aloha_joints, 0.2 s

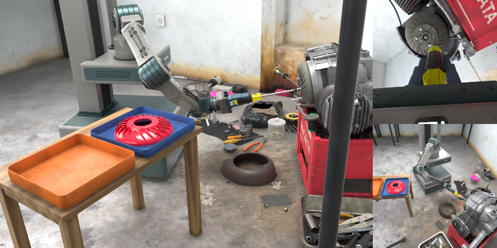R joints 58 108 36 111 -65 -81 74, 563 -9 337, 98 12 18, 8 56 -82, 31. Torso joints 125. Base. Camera 746 -1589 952, -25 87 -42, 97 25 -6
[1.015, 1.882, 0.632, 1.938, -1.139, -1.422, 1.290, 0.28, 0.125, 0.000, 0.000, 0.000]

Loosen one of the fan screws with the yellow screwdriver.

[0.935, 1.830, 0.585, 1.929, -1.085, -1.503, 0.846, 0.19, 0.125, 0.000, 0.000, 0.000]
